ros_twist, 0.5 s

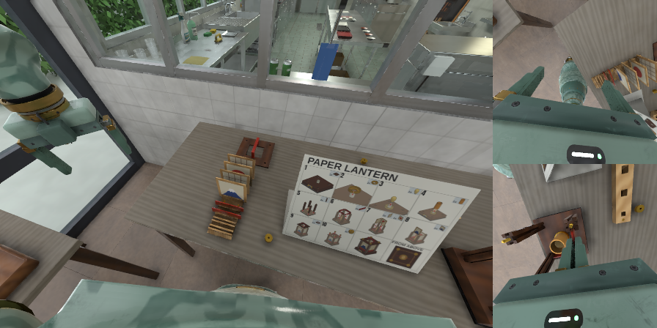R 279 -692 1025, 2 15 -99, 99 -17 0, 4. L 349 364 1136, 0 0 -100, 57 -82 0, 110. Base. Camera 128 6 1413, 64 5 -77, 8 -100 0

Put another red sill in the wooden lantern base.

right_twist: {linear: {x: -0.001, y: 0.000, z: -0.050}, angular: {x: 0.00, y: 0.00, z: 0.00}}
right_gripper: {position: 0.000}
left_twist: {linear: {x: 0.000, y: 0.000, z: 0.000}, angular: {x: 0.00, y: 0.00, z: 0.00}}
left_gripper: {position: 0.110}
cmd_vel: {linear: {x: 0.000, y: 0.000}, angular: {z: 0.000}}
